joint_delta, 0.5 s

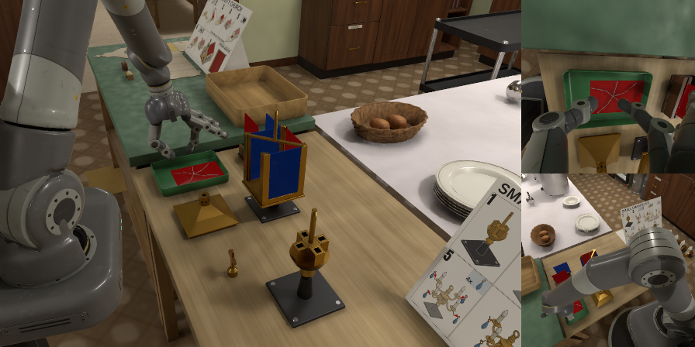R joints -53 26 14 113 -35 44 63, 314 458 845, 17 3 -98, 97 16 18, 32, tips 0 -29 176, 30 124 157, 0 26 178, -30 125 157. Torso joints 669. Camera 248 -574 1456, 23 79 -56, 96 -26 2

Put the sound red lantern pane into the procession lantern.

R592508512314522702257496t500503500i500501499m500498500r500499501
